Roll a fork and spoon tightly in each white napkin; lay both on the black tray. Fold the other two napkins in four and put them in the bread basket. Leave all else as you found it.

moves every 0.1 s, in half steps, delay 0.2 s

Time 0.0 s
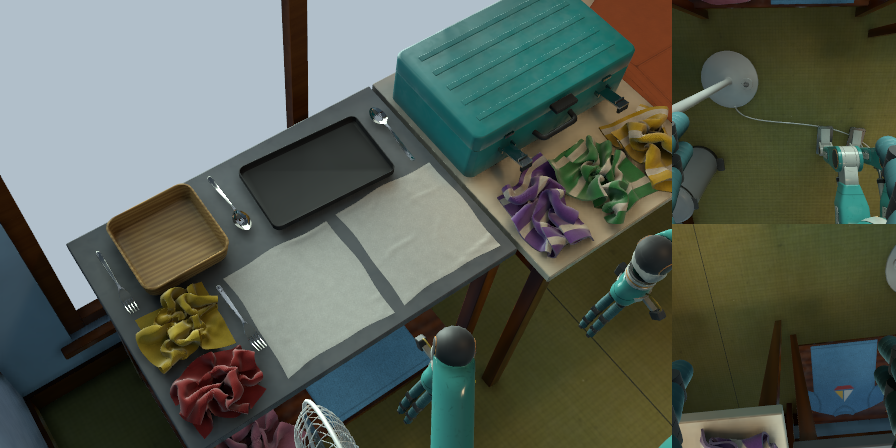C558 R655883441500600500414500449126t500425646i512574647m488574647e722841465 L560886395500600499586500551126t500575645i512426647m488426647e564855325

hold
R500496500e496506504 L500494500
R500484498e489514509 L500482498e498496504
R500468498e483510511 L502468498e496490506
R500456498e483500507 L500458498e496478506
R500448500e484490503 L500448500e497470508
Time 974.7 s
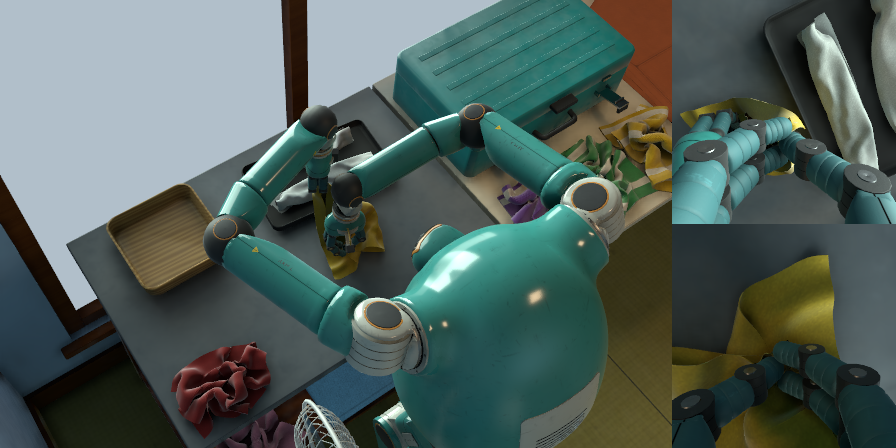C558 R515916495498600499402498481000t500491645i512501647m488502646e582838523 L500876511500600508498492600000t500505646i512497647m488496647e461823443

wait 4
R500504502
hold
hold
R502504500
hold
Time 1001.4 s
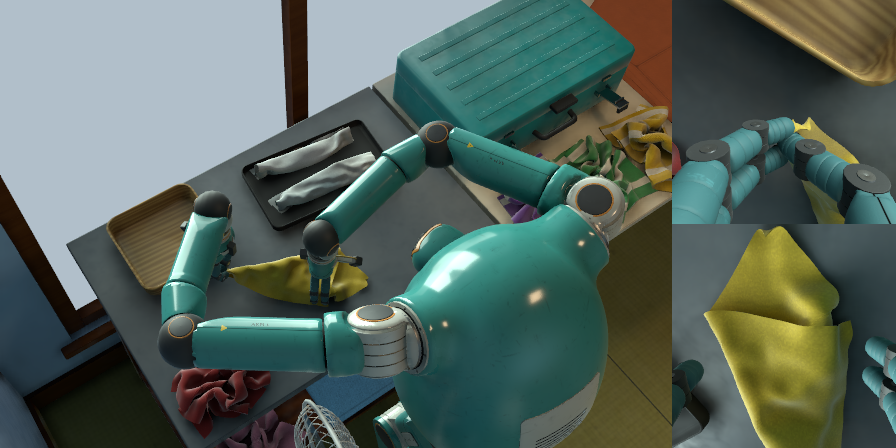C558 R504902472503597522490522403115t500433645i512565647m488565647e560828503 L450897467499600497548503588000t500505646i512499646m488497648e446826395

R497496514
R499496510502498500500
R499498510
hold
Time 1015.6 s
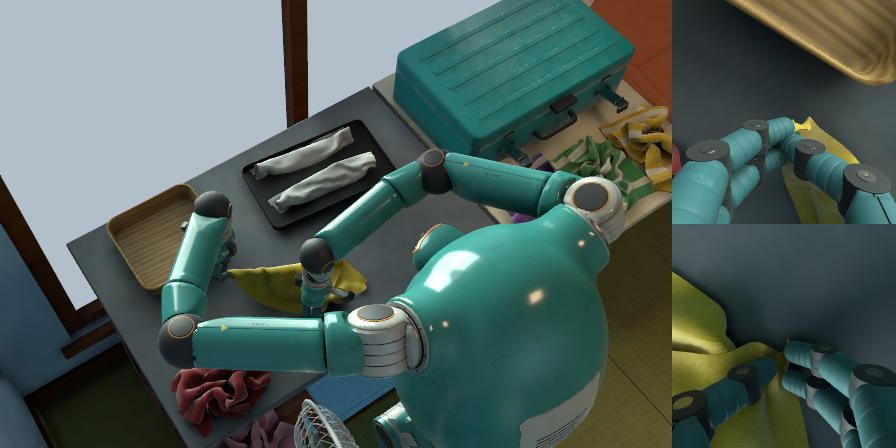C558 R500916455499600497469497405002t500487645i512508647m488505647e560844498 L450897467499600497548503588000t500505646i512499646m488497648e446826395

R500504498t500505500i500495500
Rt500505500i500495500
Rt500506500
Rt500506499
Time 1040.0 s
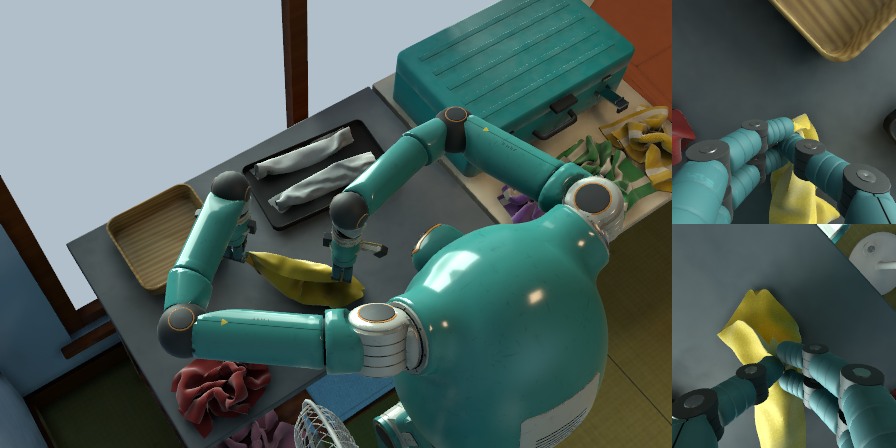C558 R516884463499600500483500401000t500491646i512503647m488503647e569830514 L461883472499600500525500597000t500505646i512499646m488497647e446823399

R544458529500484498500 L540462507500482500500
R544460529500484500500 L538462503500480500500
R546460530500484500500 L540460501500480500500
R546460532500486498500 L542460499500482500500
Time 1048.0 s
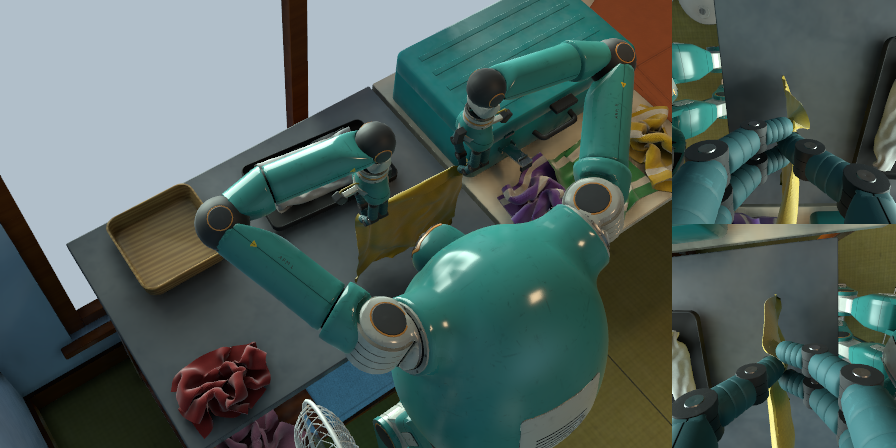C558 R577849507500600500552500415000t500491646i512503647m488503647e643804537 L525848474500600500448500585000t500504646i512498647m488498647e460801438

R484532521500500500500 L484532523
R484532523 L484534523
R484534525 L484532523
R484534527 L484534525
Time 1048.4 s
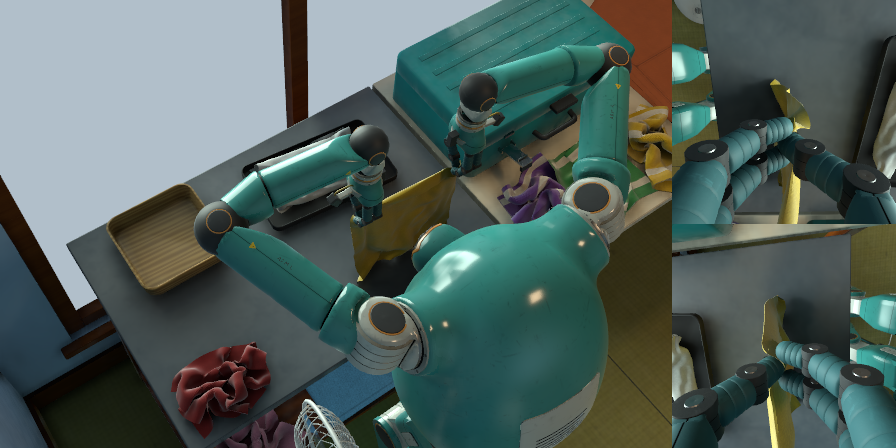C558 R575854510500600500551501414000t500491646i512503647m488503647e642808537 L523854477500600500448500585000t500504646i512498647m488498647e459806439

R484534527 L482536527
R482536529 L482536529
R482536529 L482534529
R482536531 L480536531
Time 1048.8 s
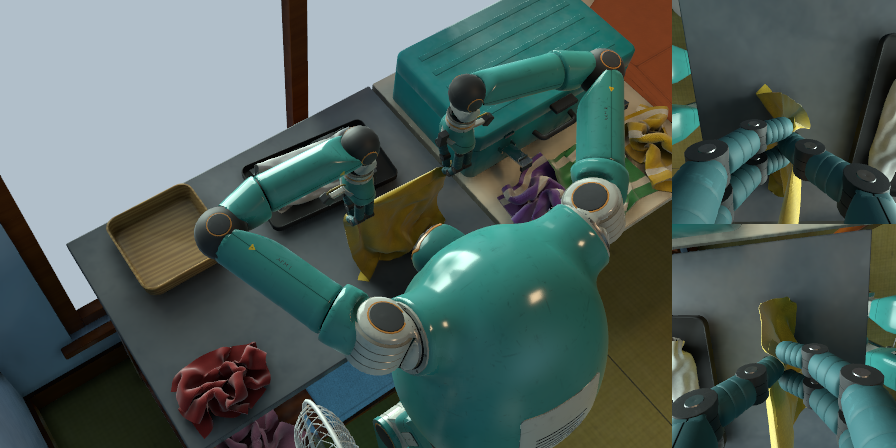C558 R571862516500600500552500414000t500491646i512503647m488503647e641813538 L519863483500600500448500585000t500504646i512498647m488498647e459810439

R482536531 L480536531
R480536531 L480536531
R480536531 L480536531
R480536531 L480536531
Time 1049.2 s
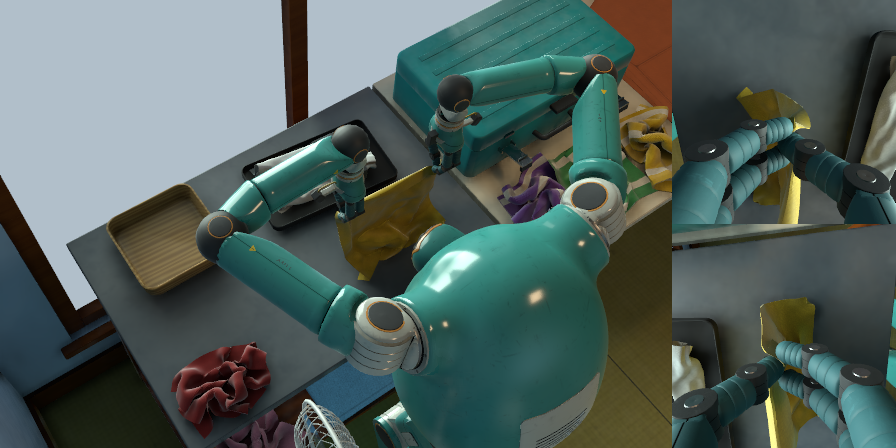C558 R567870522500600500552500414000t500491646i512503647m488503647e639817539 L515870489500600500448500585000t500504646i512498647m488498647e459815440

R482536531 L480536529
R482534529 L480534529
R482532529 L482532531
R482532529 L482532529
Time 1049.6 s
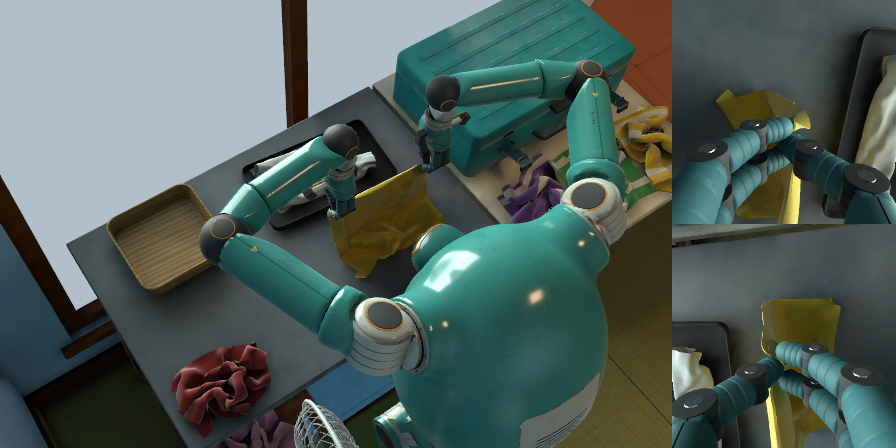C558 R563878529500600500552500414000t500491646i512503647m488503647e636822539 L511878496500600500448500585000t500504646i512498647m488498647e460820441

R482532529e486510501 L482532527
R484528527 L482528527
R484524523 L484524523
R486522519 L486522519
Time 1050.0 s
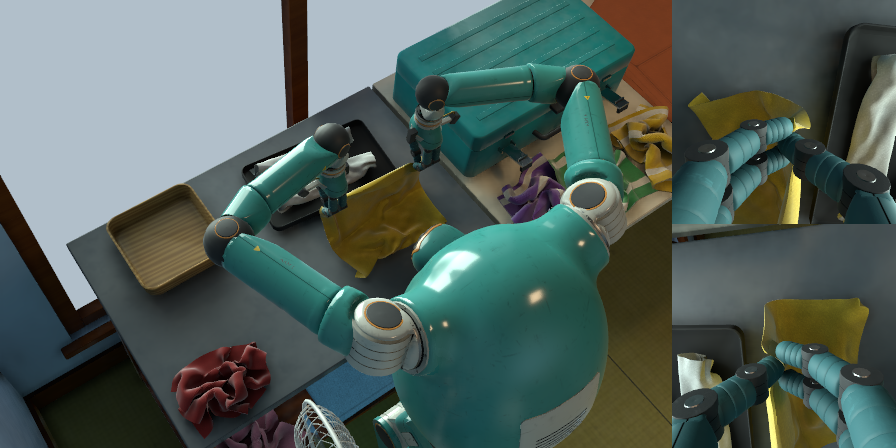C558 R559885535500600500552500414000t500491646i512503647m488503647e632825539 L507885502500600500448500585000t500504646i512498647m488498647e461823443

R489518515 L489518515
R491514513 L491514513
R493510512 L493510510
R495506508 L495506508
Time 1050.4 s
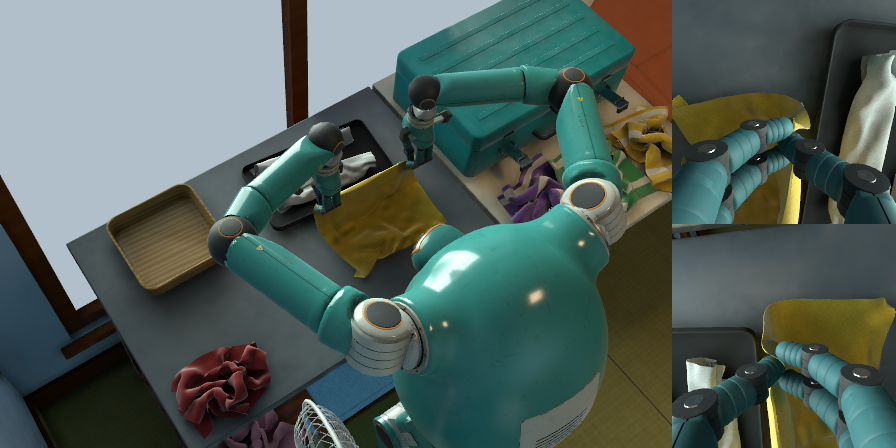C558 R556890539500600500552500415000t500491646i512503647m488503647e629828539 L504890506500600500448500585000t500504646i512498647m488498647e463826444

L496502504
hold
R500500500
hold
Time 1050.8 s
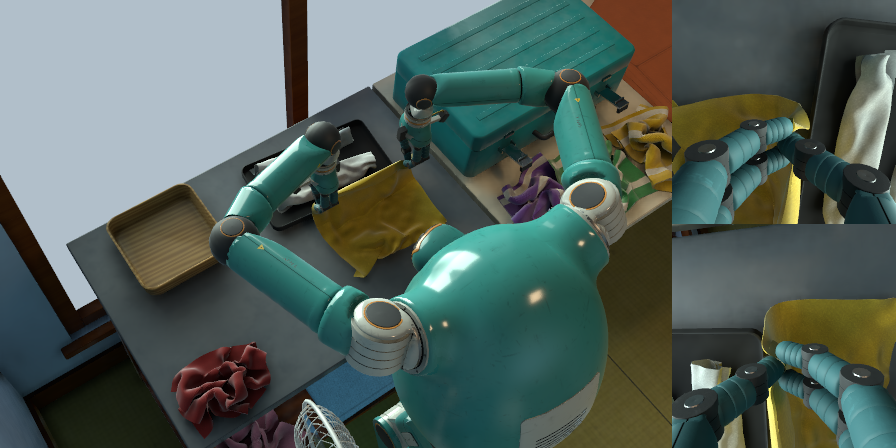C558 R555891541500600500552500414000t500491646i512503647m488503647e628828539 L503892508500600500448500585000t500504646i512498647m488498647e463827445

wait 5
R504502494 L505500492
R511502487 L511502485
R515502483 L514504481
R517502481 L516504479
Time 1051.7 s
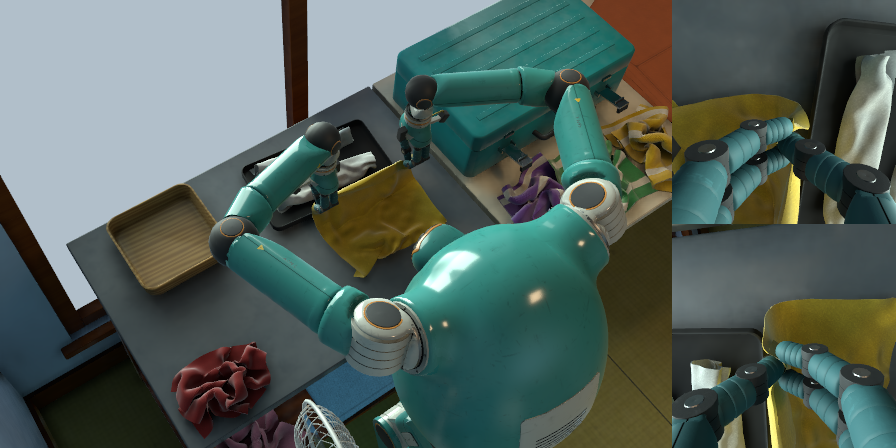C558 R555892541500600500552500414000t500491646i512503647m488503647e629829539 L503891507500600500448500585000t500504646i512498647m488498647e463827444

R518506479 L516504477
R518508477 L516506475
R518508477 L518508473
R518508477 L518510473
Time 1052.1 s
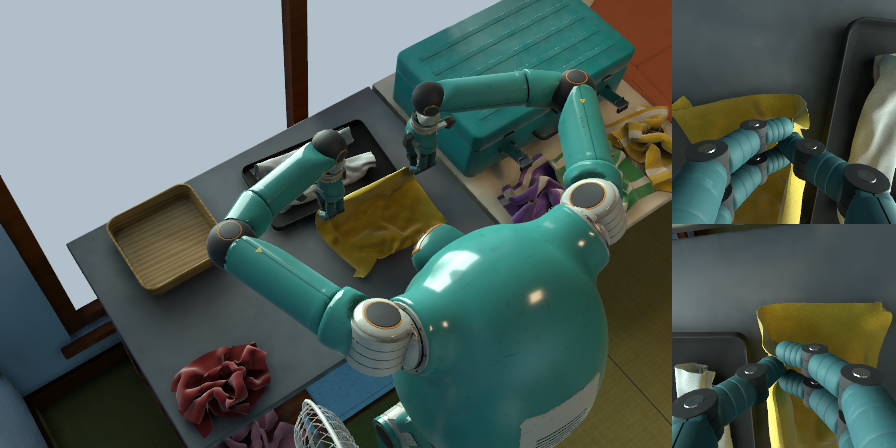C558 R558892537500600500552500415000t500491646i512503647m488503647e632829539 L506892503500600500448500585000t500504646i512498647m488498647e462827443

R518512475 L518512473
R520514475 L518514475
R520516477 L518516475
R518518477 L516520475e498504498
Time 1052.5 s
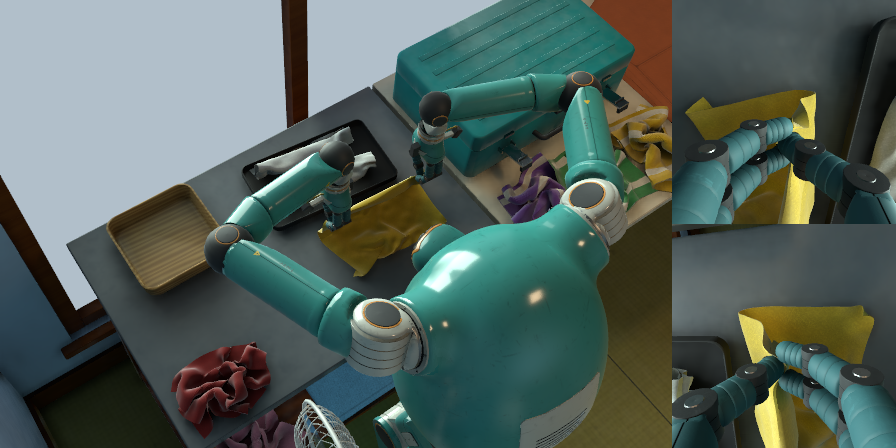C558 R562894531500600500552500415000t500491646i512503647m488503647e635830538 L510894497500600500448500585000t500504646i512498647m488498647e461829441

R516520479 L516522475
R516522479 L516520477
R516522481 L516524479
R515524483 L514524481
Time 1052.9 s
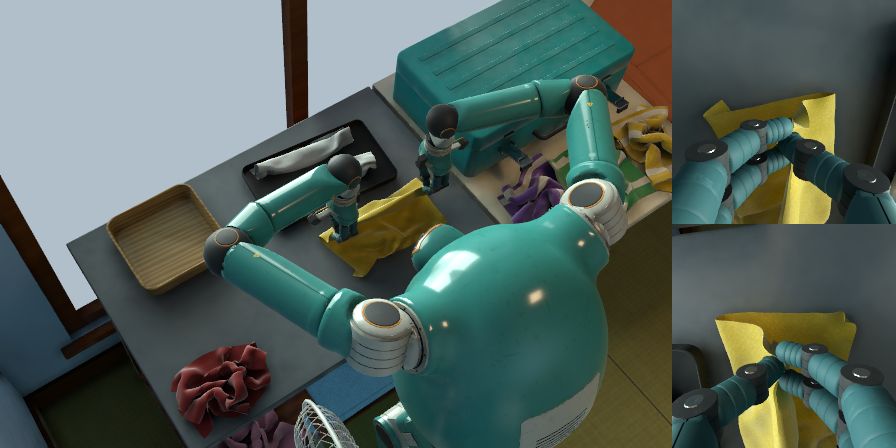C558 R566898526500600500552500415000t500491646i512503647m488503647e638832538 L514898492500600500448500585000t500504646i512498647m488498647e460830440

R513526485 L511526483
R511526487 L511526485
R511526489 L511526485
R509524491 L509524487500502500500
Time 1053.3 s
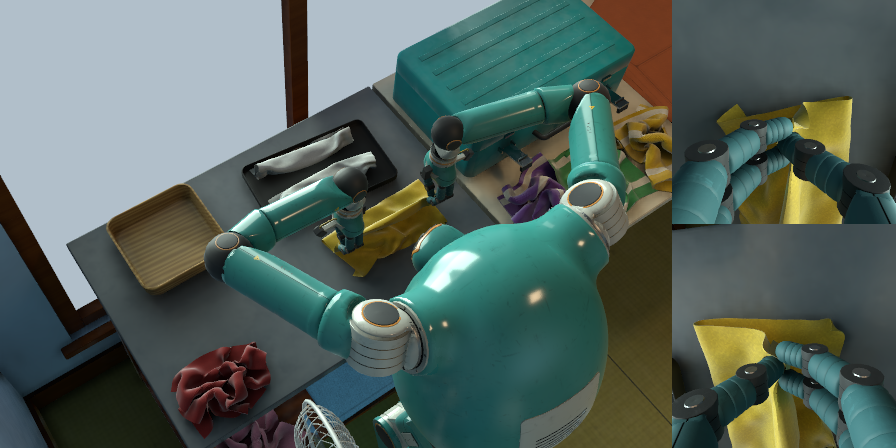C558 R569903523500600500552500415000t500491646i512503647m488503647e641834537 L517903488500600500448500585000t500504646i512498647m488498647e461834440

R509522491 L507524490
R508522495 L507522492
R506520496 L507518492
R506518496 L507516492
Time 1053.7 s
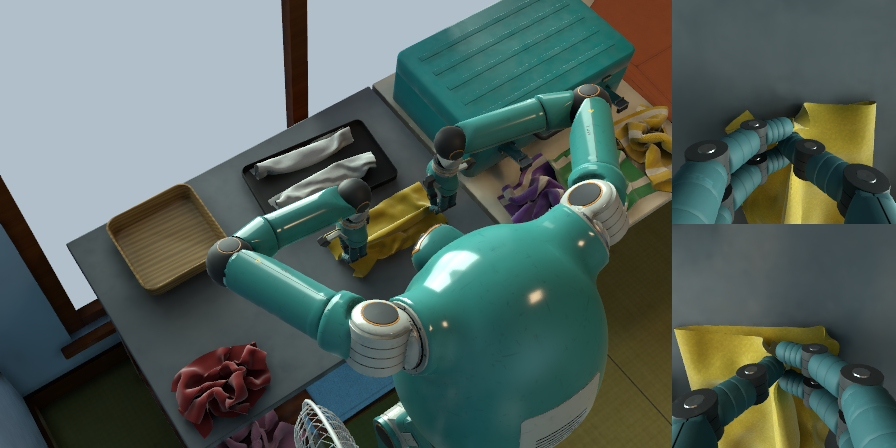C558 R571909520500600500552500415000t500491646i512503647m488503647e642837536 L519909485500600500449500586000t500504646i512498647m488498647e461837439

R506514498 L504514496
R504510498498500500500 L502512498498498500500
R504508500 L502508498
R504506500498500498500 L502506496496500500500
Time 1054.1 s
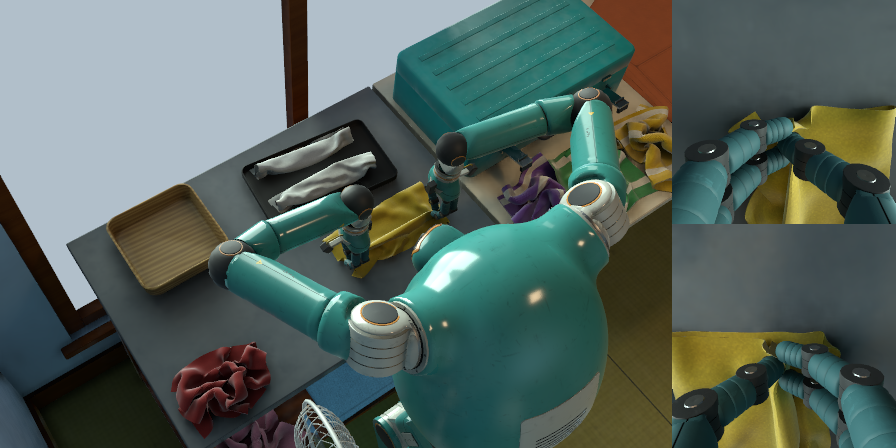C558 R572912520500600500552500415000t500491646i512503647m488503647e643839536 L521912484500600500449500586000t500504646i512498647m488498647e462840439

R504504502 L502504498
L502502500
hold
R502500500
